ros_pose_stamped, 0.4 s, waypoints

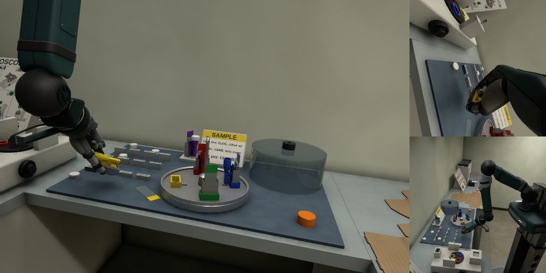R 458 -119 69, 22 -39 -90, 97 15 17, 20, tips 14 21 125, 15 68 126, 6 44 68. Base. Camera -186 -270 313, 96 -12 -26, -10 -99 7
pose: {position: {x: 0.4582, y: -0.1190, z: 0.0688}, orientation: {x: 0.647, y: 0.728, z: -0.075, w: 0.215}}
gripper: {position: 0.0197}
thumb: {thumb_x: 0.0143, thumb_y: 0.0210, thumb_z: 0.1246}
index: {index_x: 0.0148, index_y: 0.0676, index_z: 0.1256}
middle: {middle_x: 0.0062, middle_y: 0.0438, middle_z: 0.0680}
base: {forward: 0.0000, left: 0.0000, turn_left: 0.000}

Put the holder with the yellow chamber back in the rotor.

pose: {position: {x: 0.4663, y: -0.1128, z: 0.0783}, orientation: {x: 0.764, y: 0.632, z: 0.028, w: 0.124}}
gripper: {position: 0.0049}
thumb: {thumb_x: 0.0141, thumb_y: 0.0253, thumb_z: 0.1241}
index: {index_x: 0.0154, index_y: 0.0636, index_z: 0.1249}
middle: {middle_x: 0.0060, middle_y: 0.0438, middle_z: 0.0688}
